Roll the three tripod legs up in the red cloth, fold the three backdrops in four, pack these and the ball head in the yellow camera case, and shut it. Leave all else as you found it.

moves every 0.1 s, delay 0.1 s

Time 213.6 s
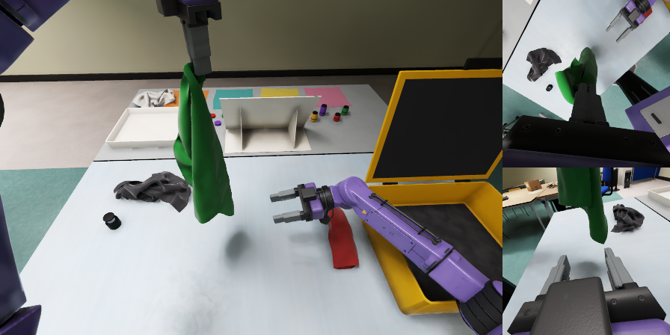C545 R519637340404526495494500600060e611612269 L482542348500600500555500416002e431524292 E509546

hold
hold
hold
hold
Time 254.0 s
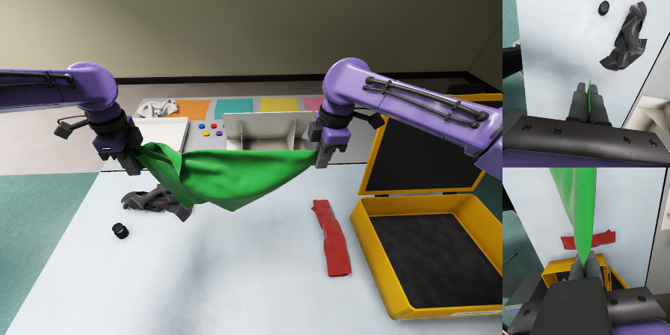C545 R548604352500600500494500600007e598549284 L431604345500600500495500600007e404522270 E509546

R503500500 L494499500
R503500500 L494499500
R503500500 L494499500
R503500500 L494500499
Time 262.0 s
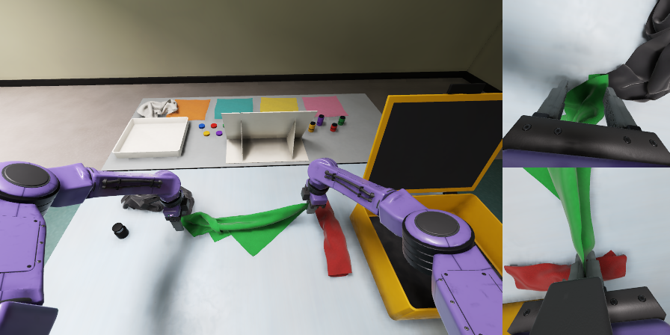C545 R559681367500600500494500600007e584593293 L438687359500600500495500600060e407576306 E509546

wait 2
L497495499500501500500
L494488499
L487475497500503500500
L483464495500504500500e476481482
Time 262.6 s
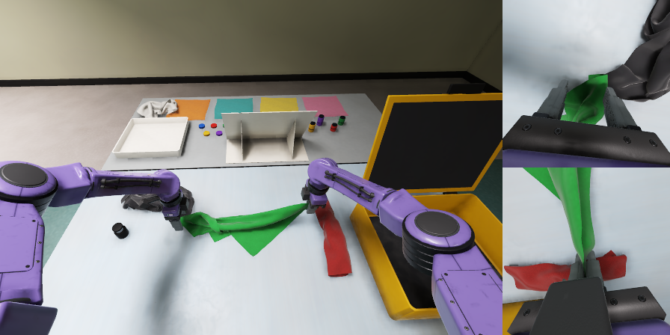C545 R559681367500600500494500600007e584593293 L438686359500600500496500600060e406575305 E509546

Re500503499 L482459493500506500500e473481478
L485463492500507500500
L495475490500510500500
L506487489500513500500
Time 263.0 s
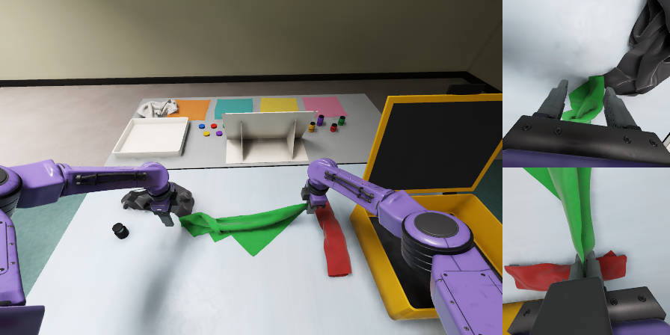C545 R559681367500600500494500600007e584594293 L432675357500600501501499600060e398569299 E509546

L520496488499515500500
L531500487499517500500
L543501485500517500500
L552502483500517500500e519499515
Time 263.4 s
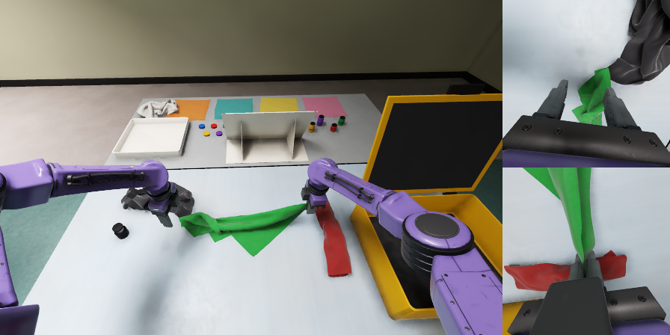C545 R559681367500600500494500600007e584594293 L436671354500600500517500599060e397567298 E509546

L559502483500516500500e526500519
L565503483500516500497e531501521
L569503483500516500500
L572504483500516500500
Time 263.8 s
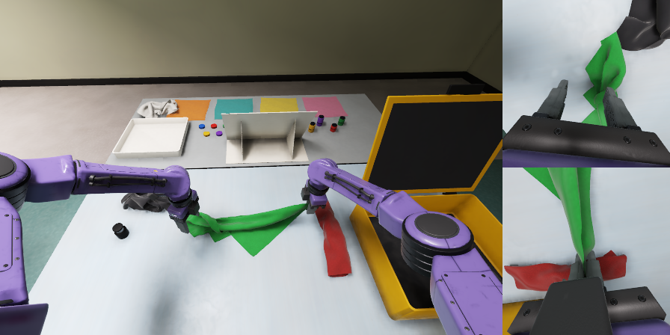C545 R559681367500600500494500600007e584594293 L454672349500600500535500594057e404567304 E509546

L572504484500517500500
L571504484500517500500e548507520
L568505486500517499500
L564505487500516499500
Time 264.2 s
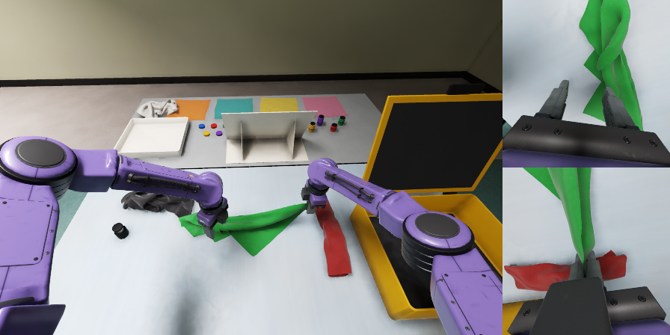C545 R559681367500600500494500600007e584594293 L477673343499600500552500585057e420567311 E509546

L558506489500516499500
L551508491500516499500
L543516494500513499500
L536525495500510499500e532525504
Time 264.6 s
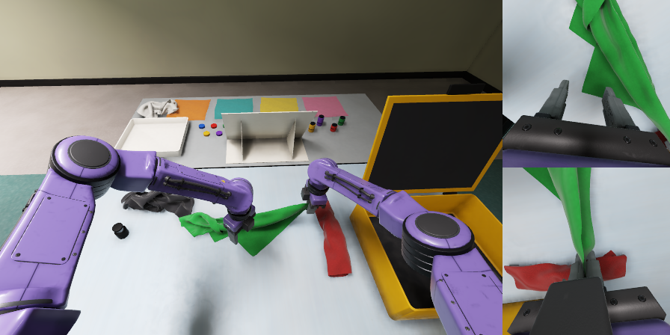C545 R559681367500600500494500600007e584594293 L497675340500600500567500575057e434570315 E509546

L529535497500507500500e529530501
L522539498501505500500e527535500
L516534499501503500500
L510525500501502499500
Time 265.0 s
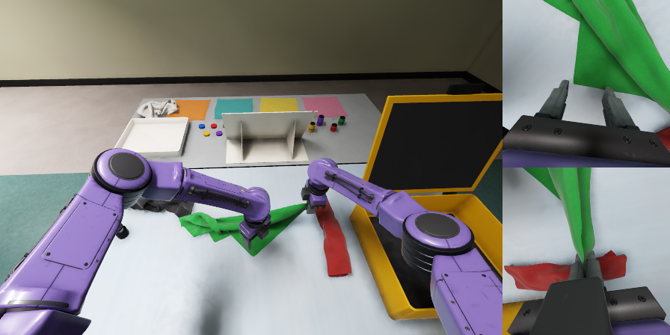C545 R559681367500600500494500600007e584594293 L508685338499600499574501567057e445579316 E509546

L505514500
hold
hold
hold
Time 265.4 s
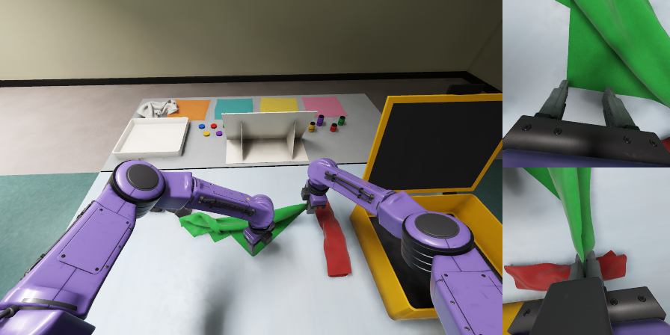C545 R559681367500600500494500600007e584594293 L510692338500600500575500566057e448585316 E509546

hold
L501503500
L502506500
L503511499
L503514499
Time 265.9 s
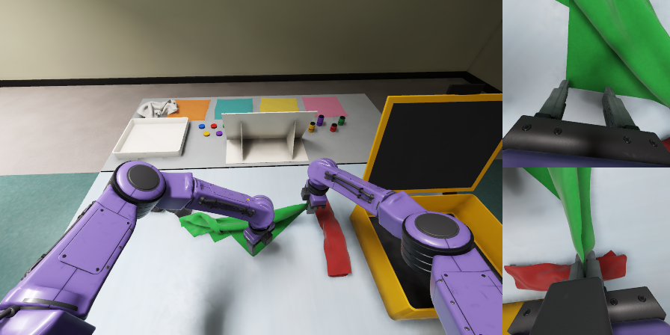C545 R559681367500600500494500600007e584594293 L511693338500600500575500566057e449585316 E509546

L503515499
L503512500
L502508499
hold
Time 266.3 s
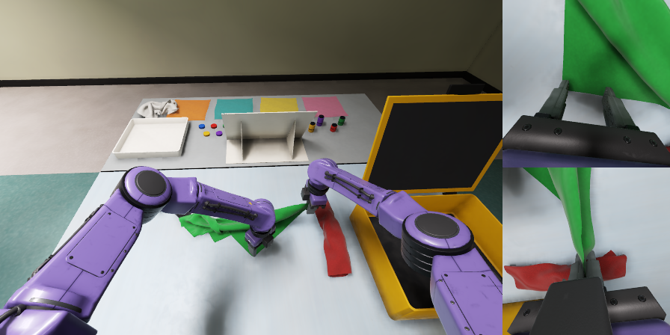C545 R559681367500600500494500600007e584594293 L512697338500600500575500566057e451588315 E509546

hold
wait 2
L500501500
L500502500
L500503500
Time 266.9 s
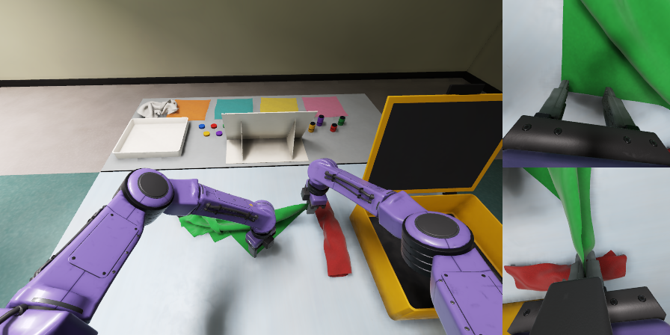C545 R559681367500600500494500600007e584594293 L512698338500600500575500566057e452589315 E509546

L500503500
L500504500500499501497
L500504500500499501504
L500503500500500500506
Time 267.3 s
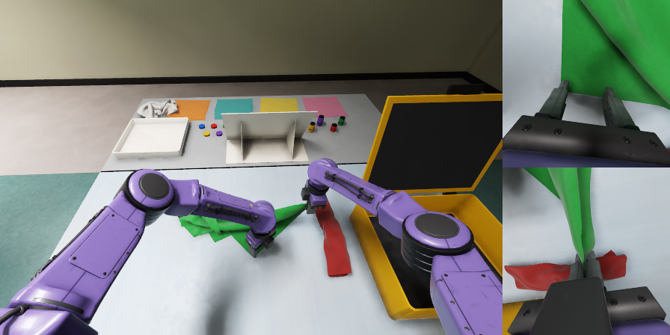C545 R559681367500600500494500600007e584594293 L512699338500600500575500566054e452590315 E509546

L500503501500500500504
L500503501499500500504
L501503501499500500492
L501503501
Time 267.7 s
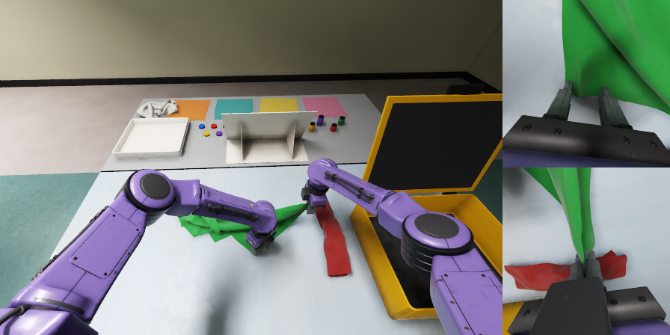C545 R559681367500600500494500600007e584594293 L512699338500600500575500566044e452590315 E509546

L501503501500500500495
L502503501
L501503501500500500493
L502502501
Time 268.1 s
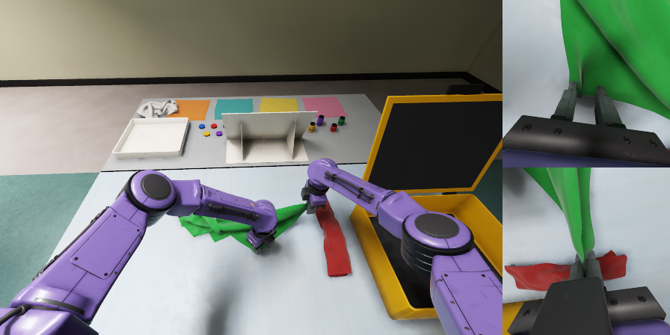C545 R559681367500600500494500600007e584594294 L513699339500600500575500567032e453590315 E509546

L501503501500500500494
L502503501
L502503501500500500494
L502503501
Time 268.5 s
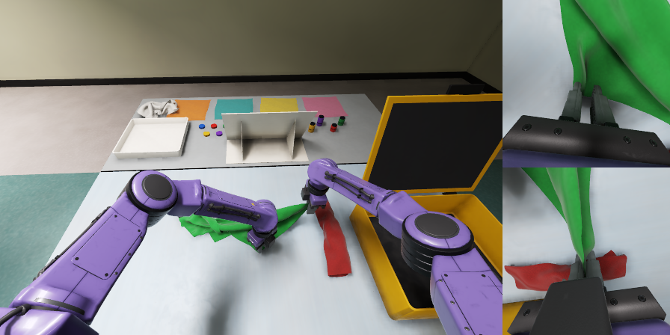C545 R559681367500600500494500600007e584594293 L513699339500600500575500567019e453590315 E509546

L501503501499500500495
L501503501
L501503501500500500495
L502503502
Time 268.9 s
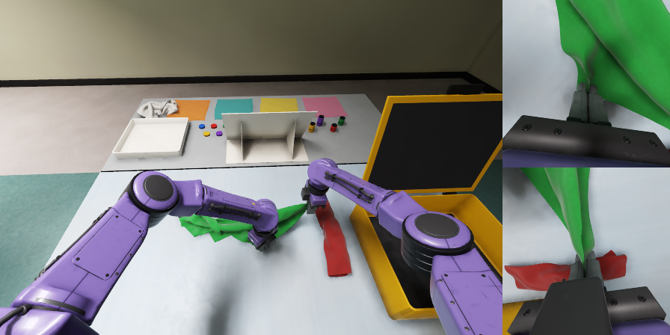C545 R559681367500600500494500600007e584594293 L514699340500600500575500567006e454591315 E509546

hold
hold
hold
hold
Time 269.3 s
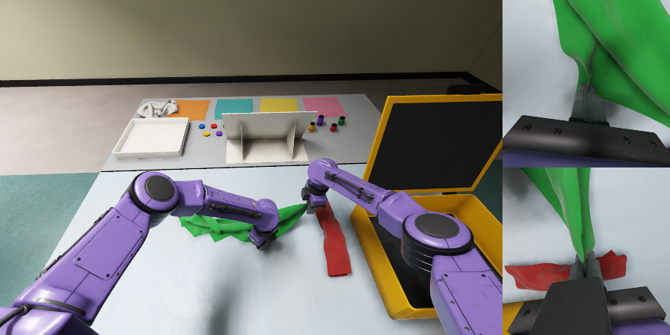C545 R559681367500600500494500600007e584594294 L514699340500600500575500567003e454591314 E509546

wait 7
R500499500 L499499501499501500500
R500496499 L497494501499502500500
R499491497 L493484502500504500500
R498485495 L490473502500505500500
R496479492 L486462501500507500500
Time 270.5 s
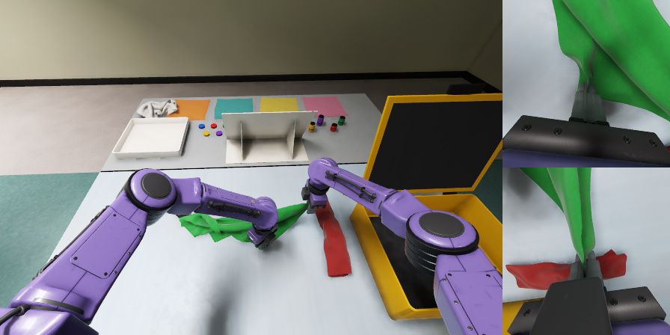C545 R559680366500600500494500600007e585593293 L513696340500600500576500565002e453589314 E509546

R496476489 L484456501499509500500e472469504
R496473489 L484453501499510500500e471469503
R496472488 L485452501499510500500
R496469488 L485452500499510500500
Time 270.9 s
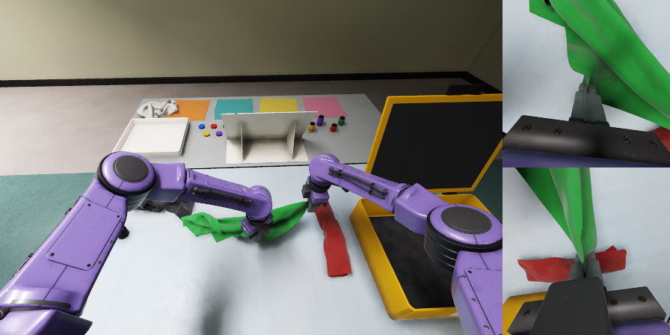C545 R558672363500600501494499600007e590588292 L508682341500600500582500557002e445580316 E509546

R495467486e519481493 L486451499499510500500
R495466485 L485450498500511500500e473471495
R494465483 L486450498500511500500e475474494
R494464483 L485450498500511500500e474475492
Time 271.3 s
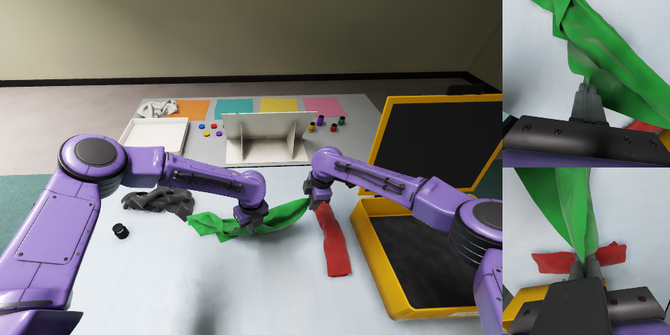C545 R556662359500600501494499600007e597581290 L503666340501600500588499548002e437569315 E509546

R494462483 L486450498499510501500e477475491
R495461482 L486450498499510501500
R495460482 L487450498499511501500
R495459482 L488450498500511500500
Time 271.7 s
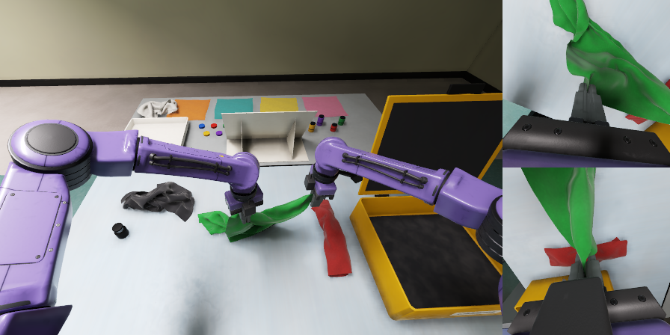C545 R555649353500600501494499600007e602574288 L499650340500600500593500537002e428560313 E509546

R495459483 L488450498500511500500
R495458485 L489450498500511500500e482481488
R496457486 L490449499499511500500e485482488
R496456488 L492449499499511501500e487484489
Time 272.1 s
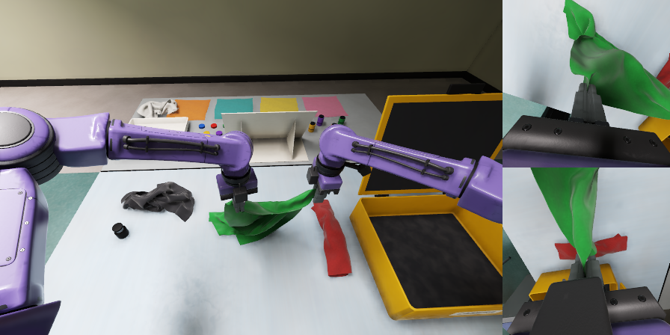C545 R553636348500600501494499600007e605565285 L495634339501600500597499526002e422553309 E509546

R497456490 L494449499499510501500
R498456492 L495449499500509501500
R499455494e500480493 L497449500500507500500
R499454495e499481493 L497449500500505500500
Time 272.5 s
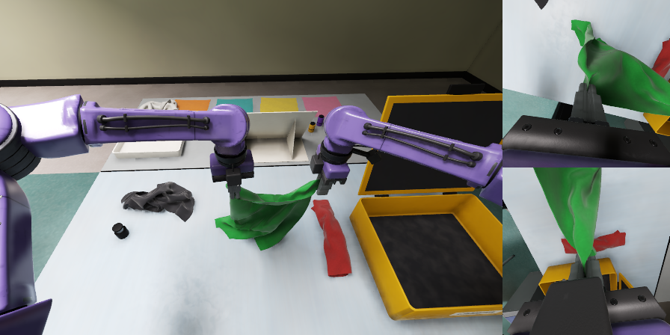C545 R552621345500600501494499600007e607558282 L493617339500600500599500515002e418547305 E509546

R499453495e498481494 L497449500500504500500
R499452496 L498449500500503500500
R499451496 L498449500500503500500
R499450497 L499449500499503500500
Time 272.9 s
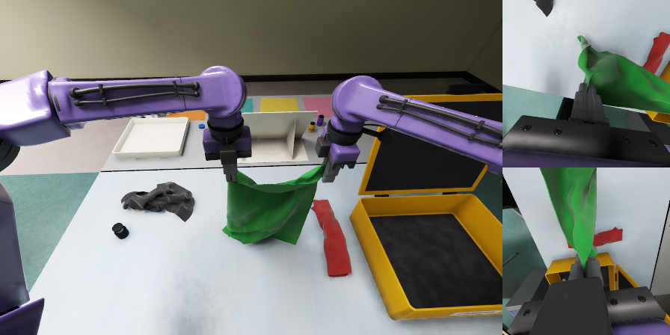C545 R552606343500600500494500600007e606551279 L492601339501600500599499511002e417541301 E509546

R500450497 L499450500500503500500
R500453498e491481495 L499453500500503501500e506486491
R500458499e491484496 L499458500500503501500
R499467499e492488497 L499468500
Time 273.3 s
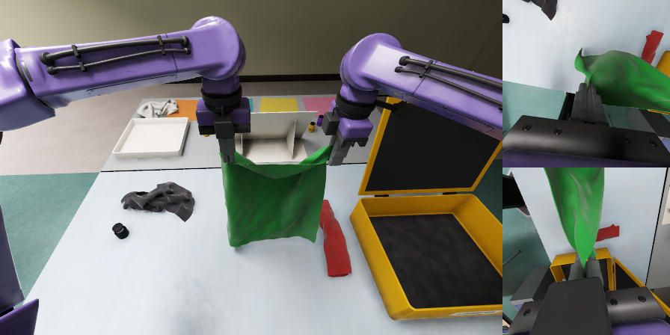C545 R552592343500600500494500600007e604544277 L491586339501600500600499508002e419535297 E509546

R500477500 L500478500500502500500
R500487500 L500488500
hold
hold
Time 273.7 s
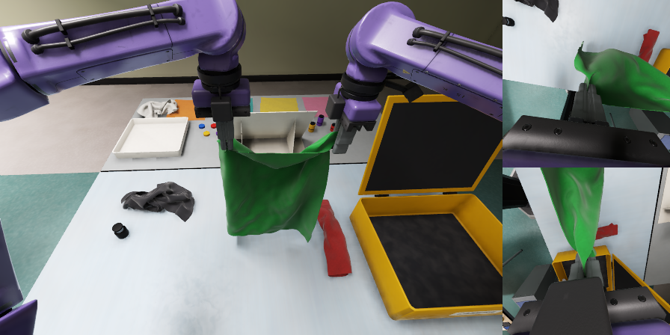C545 R551582342500600500494500600007e602540276 L491577339500600500600500505002e420532296 E509546

hold
hold
hold
hold
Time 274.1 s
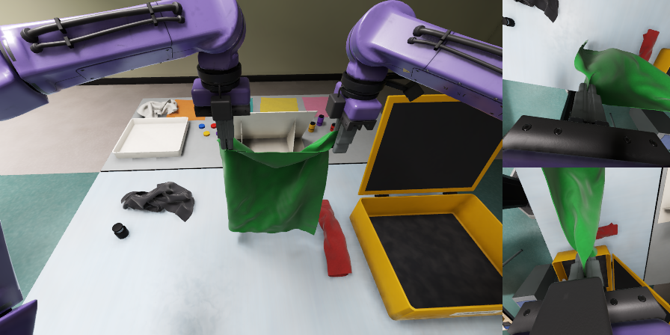C545 R551582342500600500494500600007e602540276 L491577339500600500600500505002e420532296 E509546

hold
hold
hold
L498500500
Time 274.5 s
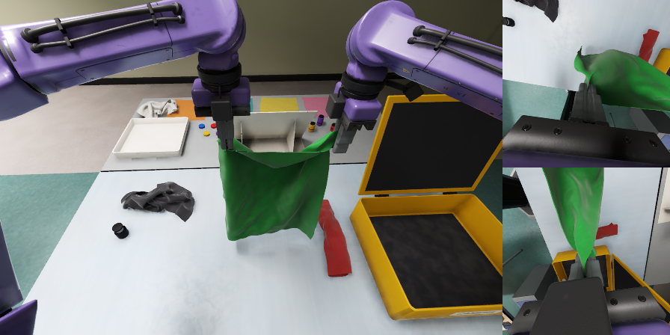C545 R551582342500600500494500600007e602540276 L491577339500600500600500505002e420532296 E509546

L496500500
L494500500
L494500499
L494500499
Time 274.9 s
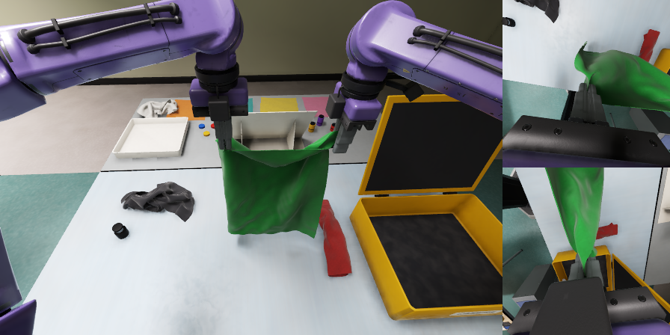C545 R551582342500600500494500600007e602540276 L490577339500600500600500505002e419532295 E509546

L494500499
L494500500
L494500500
L494499500
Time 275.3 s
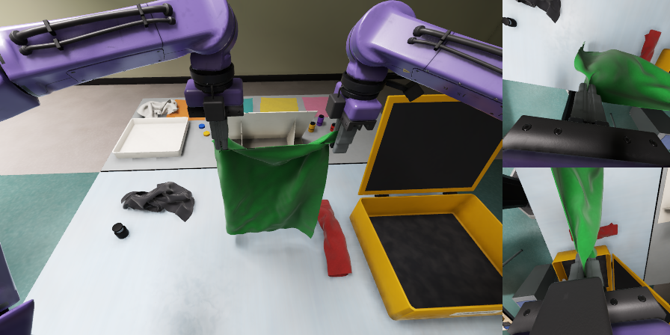C545 R551582342500600500494500600007e602540276 L488577339500600500600500505002e418532295 E509546

L493499499
L493499499
L493500499
L494500499
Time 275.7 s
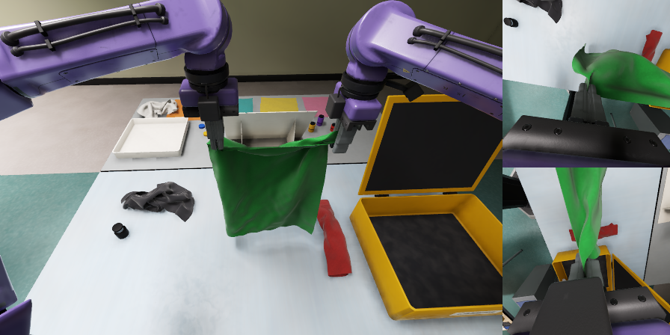C545 R551582342500600500494500600007e602540276 L486577339500600500600500505002e416533294 E509546

L494500500
L494500500
L494500500
L493500499
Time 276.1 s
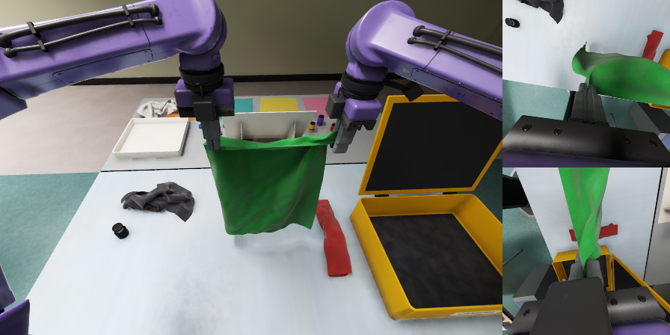C545 R551582342500600500494500600007e602540276 L484577339500600500600500505003e414533294 E509546

L493500499
L493500499
R500500500 L500500500
hold
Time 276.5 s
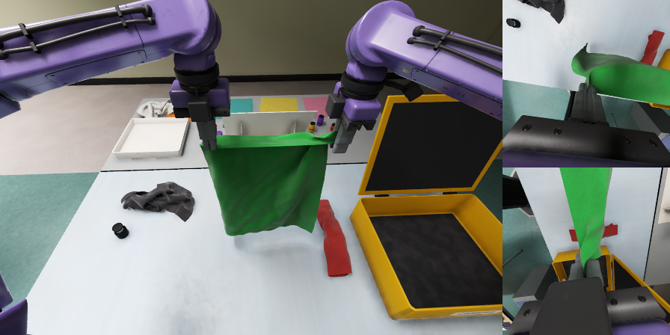C545 R551582342499600500494500600007e602540276 L483577339501600500600499505002e413533293 E509546

hold
hold
hold
hold
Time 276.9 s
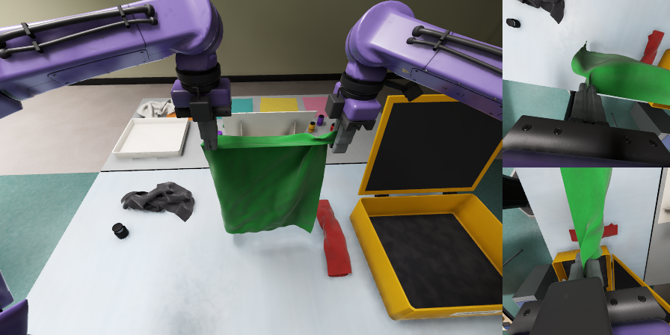C545 R551582342500600500494500600007e601540276 L483577339500600500600500505002e413533293 E509546

hold
hold
hold
hold
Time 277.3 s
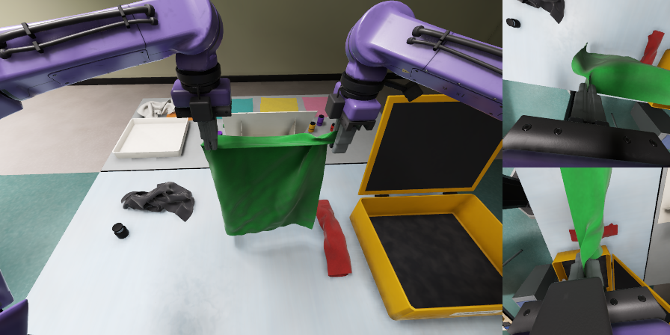C545 R551582342500600500494500600007e602540276 L483577339500600500600500505002e413533293 E509546

hold
hold
hold
hold
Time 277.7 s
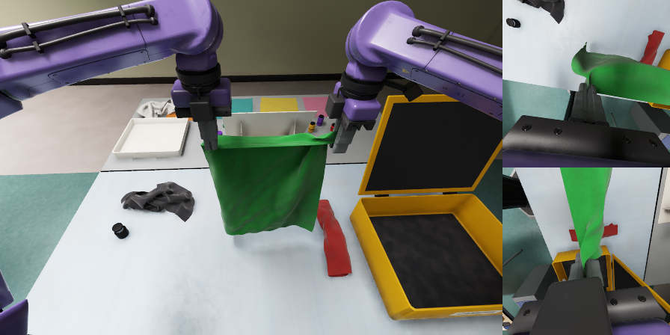C545 R551582342500600500494500600007e602540276 L483577339500600500600500505002e413533293 E509546

hold
hold
hold
hold
hold
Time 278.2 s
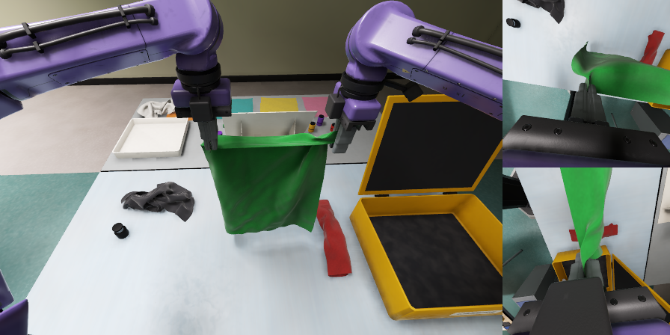C545 R551582342500600500494500600007e602540276 L483577339500600500600500505002e413533293 E509546

hold
hold
hold
hold
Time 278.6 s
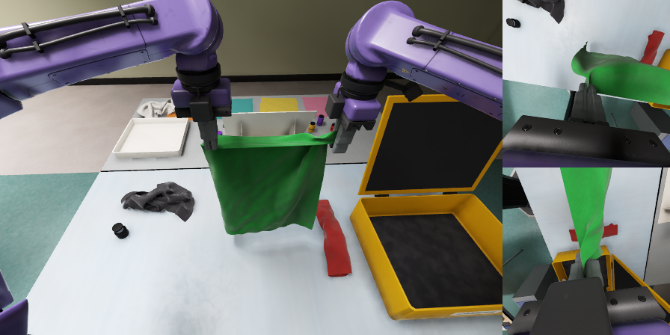C545 R551582342500600500494500600007e602540276 L483577339500600500600500505002e413533293 E509546

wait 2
L500500500500499501500
L500500500500497501500
L500499500500494500500
L500499500500490500500
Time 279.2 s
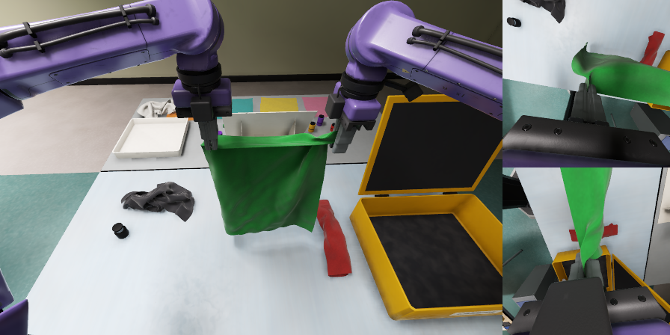C545 R551582342500600500494500600007e602540276 L483577339500600500600500507002e414533293 E509546

L500499500500487500500
L501500499500485500500
L501500499500484501500
L501500499500483501500
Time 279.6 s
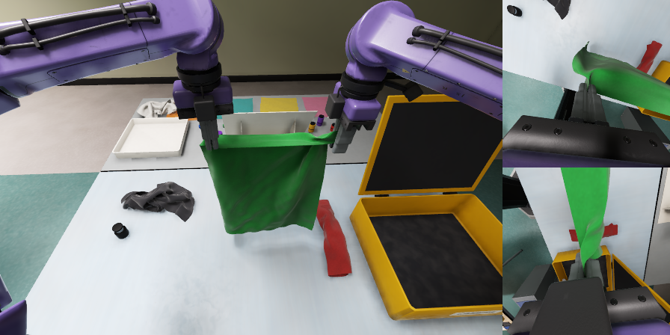C545 R551582342500600500494500600007e602540276 L484577339500600500598500519002e414531292 E509546

L501500500500483501500
L501499500500483500500
L501500500500483500500
L501500500500483500500
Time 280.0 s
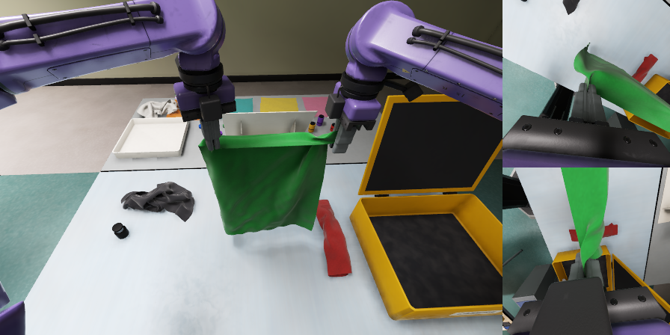C545 R551582342500600500494500600007e602540276 L484577339500600500592500539002e416529291 E509546

L502500500500483500500
L501500500500483500500
L501500500500483500500e503496497
L501499499500483501500
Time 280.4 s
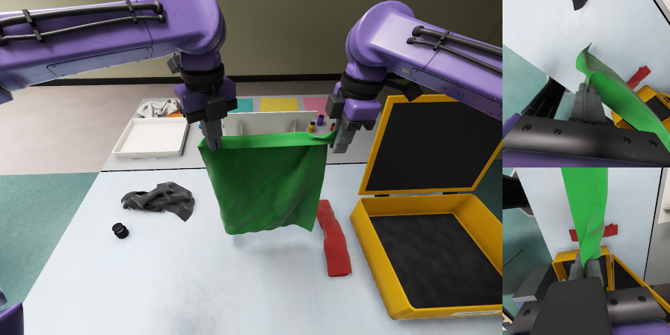C545 R551582342500600500494500600007e602540276 L485577339500600500583500556002e417527289 E509546

L501500499500483501500
L501500499500483501500
L501500500500483500500
L501499500500483500500
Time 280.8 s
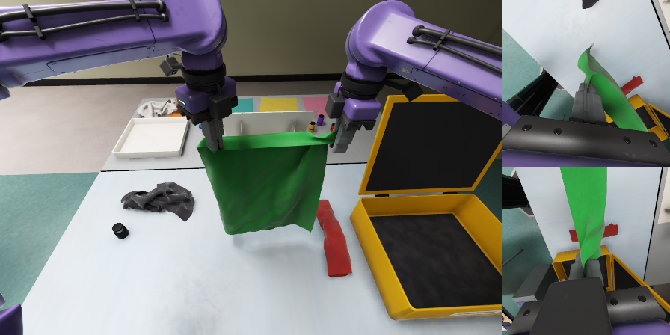C545 R551582342500600500494500600007e602540276 L485577339500600499571501571002e418525288 E509546

L501499500500483500500
L501500500500483500500
L501500500500485500500
L501500500500486501500
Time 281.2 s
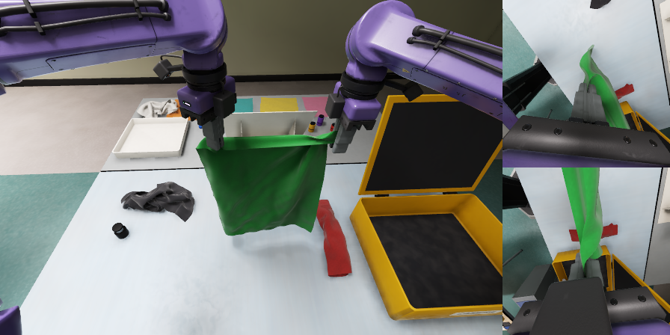C545 R551582342500600500494500600007e602540276 L486577339500600499556500583002e420523287 E509546

L501500500500490501500
L500499500500492501500
hold
hold
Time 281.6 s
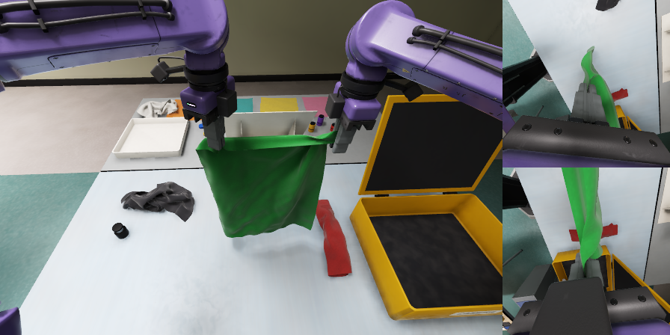C545 R551582342500600500494500600007e601540276 L486577339499600499546501589002e421522286 E509546

hold
L500500500
hold
hold
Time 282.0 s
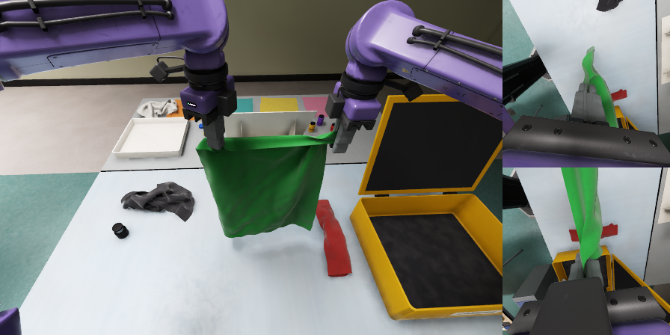C545 R551582342500600500494500600007e602540276 L486577339499600499545501589002e422522285 E509546

hold
hold
hold
hold
